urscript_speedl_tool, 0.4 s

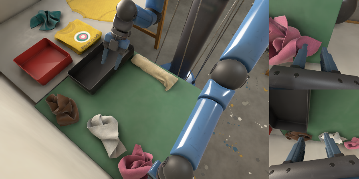R -102 549 419, -34 82 -46, 92 19 -34, 50. L 86 667 -32, -13 98 -15, 76 0 -65, 36. Base. Camera 1503, 1 88 47, 100 -1 0

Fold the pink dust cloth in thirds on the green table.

speedl(in_tool([0.000, 0.000, 0.000, 0.00, 0.00, 0.00]), a=5) # right
rq_move(119) # right
speedl(in_tool([-0.011, 0.013, 0.019, 0.00, -0.02, 0.00]), a=5) # left
rq_move(149) # left
set_base([0.000, 0.000, 0.000])
